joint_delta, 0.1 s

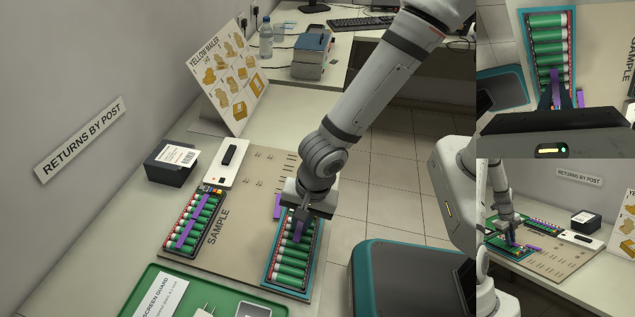R joints -28 34 116 -7 26 -50, 502 218 813, 10 -1 -100, 99 -11 10, 15. Torso joints 456. Base. Camera 515 664 1408, 20 -72 -66, -97 -23 -5

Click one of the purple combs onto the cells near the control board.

R501507499499493500493
